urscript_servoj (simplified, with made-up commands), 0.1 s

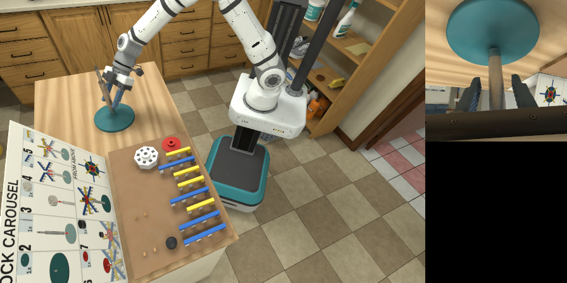R joints 72 34 100 63 36 -103, 367 -566 971, 62 -21 -76, 32 95 0, 46. Torso joints 494. Base. Camera 892 -51 1605, -60 -10 -80, -28 96 9
servoj([1.2551, 0.5977, 1.7534, 1.1024, 0.6225, -1.8044])
rq_move(148)
set_torso([0.494])
set_base([0.000, 0.000, 0.0000])

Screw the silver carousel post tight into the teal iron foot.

servoj([1.2547, 0.5521, 1.7417, 1.0211, 0.6482, -1.7092])
set_base([0.000, 0.000, 0.0001])
